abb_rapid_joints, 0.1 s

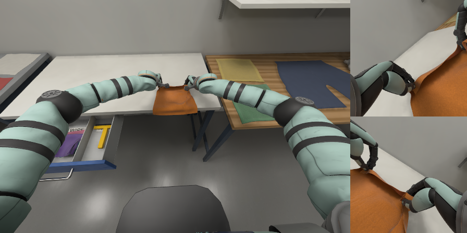R joints 73 44 -69 80 45 -46 89, 684 -99 851, 23 31 -92, 97 1 25, 0, tips 14 36 102, 18 48 104, 4 49 104. L joints 84 32 -79 67 48 -52 95, 709 48 850, 24 -17 -95, -97 0 -25, 0, tips 13 -36 103, 17 -47 105, 3 -46 105. Torso joints 203. Base. Head -3 45. Camera 165 -5 1312, 57 -4 -82, -5 -100 1
T_ROB_R: MoveAbsJ [73.2,44.0,-68.7,80.0,45.3,-46.0,89.1], vmax, fine, tool0;
T_ROB_R: g_MoveTo 0.0;
T_ROB_R: Set_thumb [14.0,36.3,102.2];
T_ROB_R: Set_index [17.8,47.5,104.3];
T_ROB_R: Set_middle [3.7,48.7,103.7];
T_ROB_L: MoveAbsJ [83.9,32.2,-79.2,66.8,48.2,-51.9,94.5], vmax, fine, tool0;
T_ROB_L: g_MoveTo 0.0;
T_ROB_L: Set_thumb [13.3,-35.9,102.9];
T_ROB_L: Set_index [17.1,-47.4,105.0];
T_ROB_L: Set_middle [3.1,-46.4,104.6];
Set_torso [202.8];
Set_base [0.0,0.0,0.0];
Set_head [-3.0,45.1];

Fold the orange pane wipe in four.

T_ROB_R: g_MoveTo 0.1;
T_ROB_R: Set_thumb [15.4,52.8,93.6];
T_ROB_R: Set_index [17.1,34.0,98.3];
T_ROB_R: Set_middle [3.7,43.1,101.2];
T_ROB_L: Set_thumb [13.3,-39.4,101.9];
T_ROB_L: Set_index [17.1,-43.0,103.5];
T_ROB_L: Set_middle [4.1,-45.4,104.1];
Set_base [0.1,0.1,0.0];
